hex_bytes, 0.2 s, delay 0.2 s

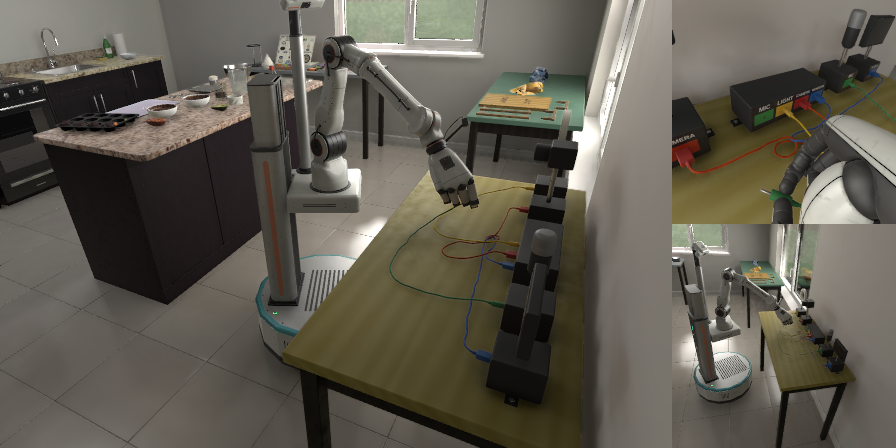R 395 622 1207, 41 90 11, 11 7 -99, 0, tips 24 52 154, 26 78 157, 9 64 89, -14 61 79, -31 59 72. Base. Camera 681, -2 49 87, 100 4 0

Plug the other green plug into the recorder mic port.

84390A84B7597BC994FFF800800800800800800800800800800800800800800800800800800
